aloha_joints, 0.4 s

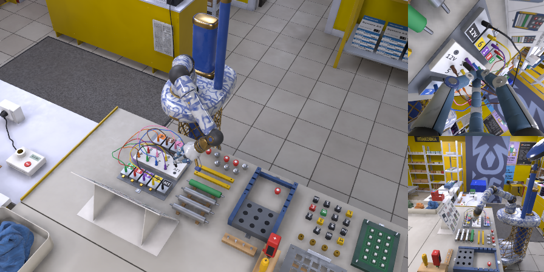R joints -22 57 39 74 -64 93 141, 524 241 977, 22 -62 -75, 27 -70 66, 0, tips 0 -5 148, 7 3 149, -5 4 149. Torso joints 575. Base. Camera 1518 870 2382, -62 -31 -72, -49 87 4
[-0.389, 0.992, 0.680, 1.299, -1.121, 1.628, 2.465, 0.00, 0.000, -0.005, 0.148, 0.007, 0.003, 0.149, -0.005, 0.004, 0.149, 0.575, 0.000, 0.000, 0.000]

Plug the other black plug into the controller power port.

[-0.384, 1.029, 0.670, 1.344, -1.150, 1.576, 2.546, 0.07, 0.000, 0.009, 0.141, -0.012, -0.007, 0.137, 0.013, -0.008, 0.136, 0.575, 0.000, 0.000, 0.000]
